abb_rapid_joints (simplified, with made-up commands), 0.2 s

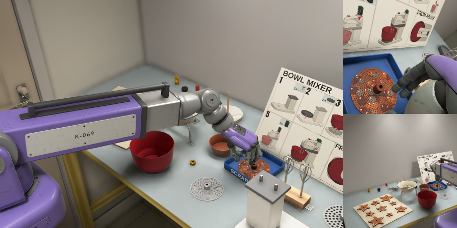R joints 17 81 81 -33 -57 58, 647 -258 914, 1 -4 -100, 46 -89 4, 28, tips 15 26 122, 24 69 123, 7 69 123, -8 31 78, -18 32 70. Torso joints 698. Base. Camera -107 -759 1683, 57 61 -56, 71 -71 -5
MoveAbsJ [16.7,81.1,80.7,-33.1,-56.8,57.9], v10, fine, tool0;
g_MoveTo 27.8;
Set_thumb [14.9,26.0,121.6];
Set_index [23.9,68.6,122.6];
Set_middle [6.7,69.1,123.0];
Set_ring [-8.4,31.2,77.7];
Set_little [-18.0,32.1,69.6];
Set_torso [697.6];
Set_base [0.0,0.0,0.0];

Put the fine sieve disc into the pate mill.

MoveAbsJ [14.4,81.4,65.3,-37.4,-68.9,76.4], v400, fine, tool0;
g_MoveTo 27.9;
Set_thumb [15.0,25.2,121.7];
Set_index [23.9,68.8,122.8];
Set_middle [6.6,69.6,122.7];
Set_ring [-8.5,31.0,77.0];
Set_little [-17.8,32.4,70.7];
Set_base [-0.1,0.0,0.0];
